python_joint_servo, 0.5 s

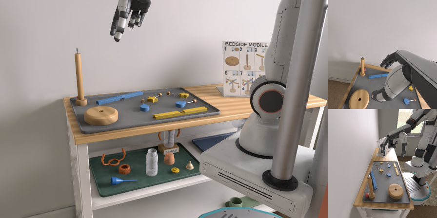R joints -27 -11 101 -49 67 60, 612 184 320, 20 27 -94, 82 -58 1, 101, tips 22 5 176, 34 125 178, 9 130 178, -14 57 94, -30 56 84. Torso joints 325. Camera -208 819 431, 62 -69 -36, -73 -68 4
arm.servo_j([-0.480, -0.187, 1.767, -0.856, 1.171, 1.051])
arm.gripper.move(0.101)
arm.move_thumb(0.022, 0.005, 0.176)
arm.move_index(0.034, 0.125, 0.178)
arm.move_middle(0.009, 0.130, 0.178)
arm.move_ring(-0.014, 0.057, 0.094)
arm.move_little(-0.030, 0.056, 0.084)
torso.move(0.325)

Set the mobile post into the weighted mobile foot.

arm.servo_j([-0.411, 0.138, 1.428, -0.712, 1.118, 0.583])
arm.gripper.move(0.058)
arm.move_thumb(0.022, 0.026, 0.177)
arm.move_index(0.034, 0.101, 0.178)
arm.move_middle(0.009, 0.106, 0.178)
